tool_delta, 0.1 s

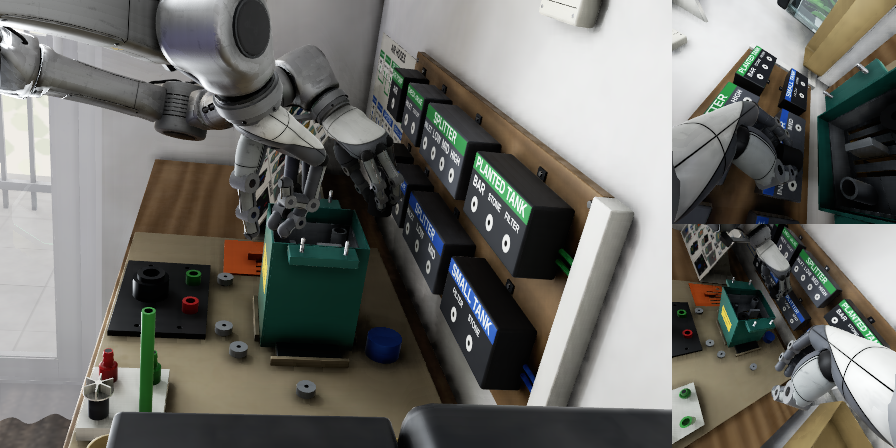R -33 308 672, -6 100 -5, 73 8 67, 22, tips 15 32 134, 26 70 135, 7 70 135, -11 44 71. L 121 381 981, 47 88 2, -52 27 81, 29, tips 15 -26 134, 26 -68 135, 7 -74 135, -11 -47 60. Base. Camera 623, 6 40 91, 99 -14 0

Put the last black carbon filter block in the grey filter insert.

R500500500500500500499t500500500m500499500r500500500 L513507491487492472485t500484496i498506499m500507498r500501500 B500500500
